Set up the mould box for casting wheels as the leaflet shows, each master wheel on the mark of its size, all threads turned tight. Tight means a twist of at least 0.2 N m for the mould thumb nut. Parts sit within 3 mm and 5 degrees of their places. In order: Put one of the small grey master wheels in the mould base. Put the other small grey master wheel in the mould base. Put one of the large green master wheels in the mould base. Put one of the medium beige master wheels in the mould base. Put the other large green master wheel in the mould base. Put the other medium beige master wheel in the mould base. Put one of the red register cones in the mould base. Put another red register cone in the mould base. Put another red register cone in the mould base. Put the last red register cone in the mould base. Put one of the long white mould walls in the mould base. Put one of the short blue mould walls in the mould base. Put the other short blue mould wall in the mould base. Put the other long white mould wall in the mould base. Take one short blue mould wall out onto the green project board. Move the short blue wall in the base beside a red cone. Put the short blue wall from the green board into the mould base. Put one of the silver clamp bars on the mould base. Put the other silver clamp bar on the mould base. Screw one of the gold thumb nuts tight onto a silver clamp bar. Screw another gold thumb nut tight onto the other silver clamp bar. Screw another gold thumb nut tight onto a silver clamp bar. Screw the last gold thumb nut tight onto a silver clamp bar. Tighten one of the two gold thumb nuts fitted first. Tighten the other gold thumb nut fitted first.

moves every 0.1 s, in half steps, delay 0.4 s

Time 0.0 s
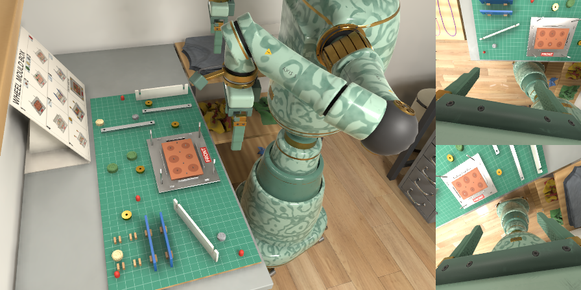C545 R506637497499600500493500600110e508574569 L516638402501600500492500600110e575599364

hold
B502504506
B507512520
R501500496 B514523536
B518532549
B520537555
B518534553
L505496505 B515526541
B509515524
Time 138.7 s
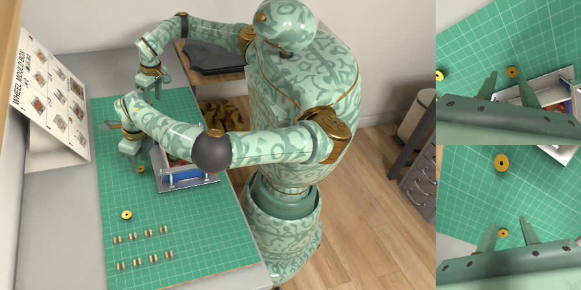C545 R453707513500600499457499410044e480667578 L454710438501600500535500594044e504640388

hold
hold
R500510500 L502510499
R502520499502502499500 L502522499500502500500
R502526499 L502528499
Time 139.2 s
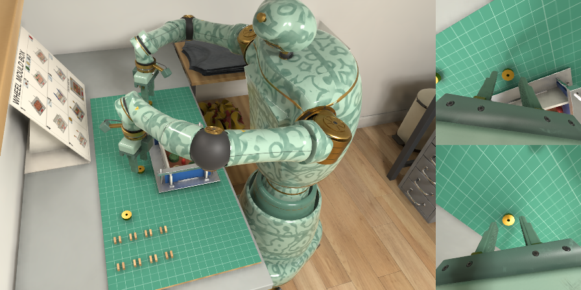C545 R449710519499600500474500403044e483669581 L454711438500600500535500594044e504640388

R500524500 L500524500
R501516502 L500514500
R502506501500500500460 L502506499500500500460
R502502499500500500460 L502502499500500500460
R502500499500500500468 L502500499500500500471
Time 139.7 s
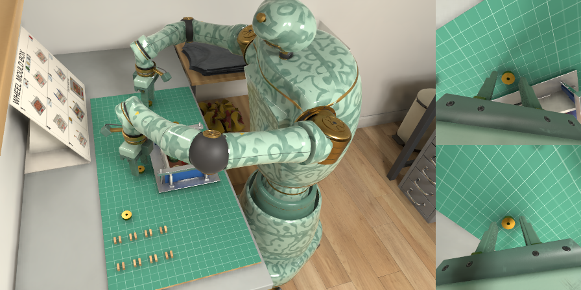C545 R449715519500600501473501404044e484672581 L454716438500600500536500593044e504643388

hold
R500498500 L500498500
R500488500 L500488500
R503476495500494500500 L506474500500498500500
R507464471500464500500 L529450498500484500500
R511458443500428500500 L557430497500470500500
R514456424500404500500 L578424496500460500500
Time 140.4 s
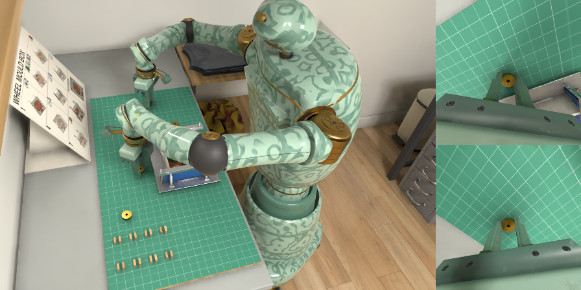C545 R449715519500600501473501404025e484672581 L454716438500600500536500593025e504643388

R515460419500394500500 L592432496501454498500
R515464417500392500500 L605452496501446498500
R514466415500392500500e462482429 L615472496501440498500
R516468415500392500500e465468431 L619480495499436498500
R514466415498392501500e468464430 L619480495499436498500
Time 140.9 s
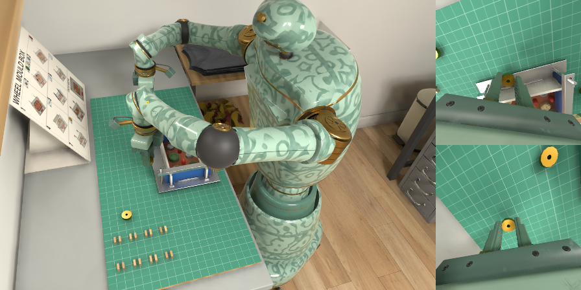C545 R451706507500600501527501404025e475670570 L466702438499600500515500599025e511627381

R514466415498392499500e474470426 L615484496501440498500e558434493
R514466415498392499500e478466425 L607490496501444498500
R515474417498394501500e483482422 L582498496501458498500
R513486424498402501500 L553506498499472498500
R509498442500424500500 L525506499499486498500
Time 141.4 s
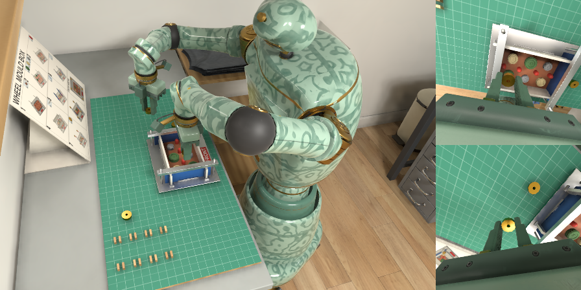C545 R455697485499600501595501469025e466663550 L495695436499600500462500592025e526609376

R507506463500450500500
R504506482498476501500 L502498501
hold
hold
hold
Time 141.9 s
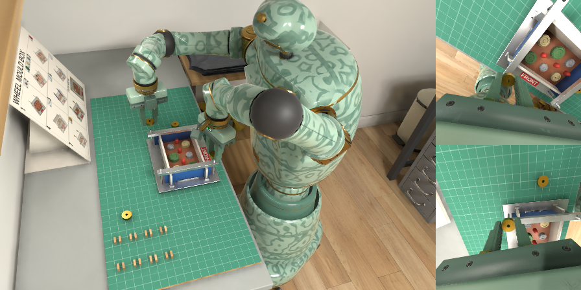C545 R458694466500600501587500549025e464663533 L510695435500600500438500578025e531604377

R502498499501500502500 L502502499
L501504498
R502504499 L499506498
R500508500 L500506500500498500500
R500512500 L501508502
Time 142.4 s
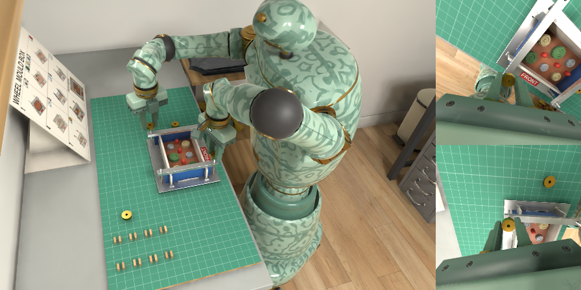C545 R458694465500600500584500554025e464664532 L510695436500600500438500578025e531604376

R501512502 L502510501
R502512501 L502512499
R502516501 L500512500
R502518501 L500510500
R502520501501508498500 L500506500500508500500
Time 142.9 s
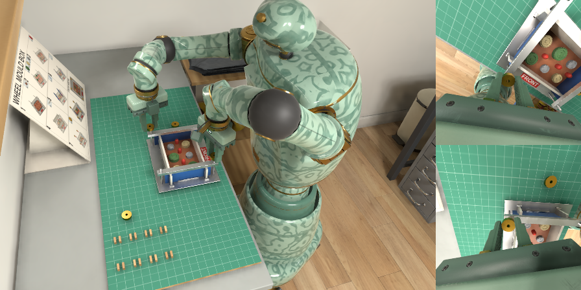C545 R458696465499600500584501555025e464666532 L510697435501600500437500578025e530604377

R502518499501550498500 L501502502500550500500
R502512499500594500500 L501502502500594500500
R501498502501618502500 L501502502500618500500
R501498502498622501500e497462511 L501502502500624500500
R502498499500622500500 L501502502500624500500
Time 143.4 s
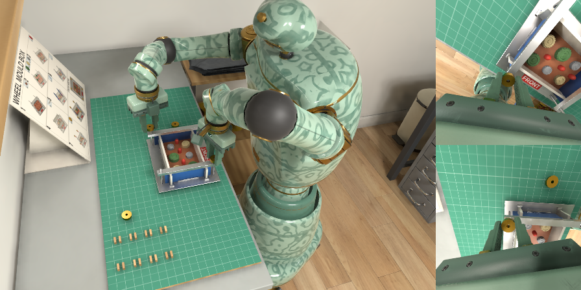C545 R458698465499600500587500550025e464667532 L510699435501600500442501581025e528607376

R502498499500622500500 L501502502500624500500
R502498499501624502500 L502502501500624500500
R500498500499622502500 L502502501500624500500
R500498500498622501500 L502502501500624500500
R500498500500622500500 L502502501500624500500
